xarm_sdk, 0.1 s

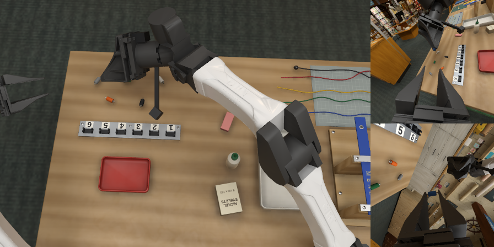R 510 164 132, 20 93 -32, -60 37 71, 27. L 478 304 169, 34 -89 -31, -84 -13 -53, 32. Camera 80 35 889, 37 -5 -93, -10 -100 1
right.set_servo_cartesian([510.1, 163.8, 132.4, 114.2, 39.2, -176.2])
right.set_gripper_position(306)
left.set_servo_cartesian([478.2, 304.3, 168.7, -120.3, -51.8, -134.5])
left.set_gripper_position(364)

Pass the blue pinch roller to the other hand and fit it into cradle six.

right.set_servo_cartesian([503.0, 167.8, 146.3, 105.1, 36.3, -179.0])
right.set_gripper_position(270)
left.set_servo_cartesian([479.8, 287.2, 164.5, -120.9, -52.1, -134.2])
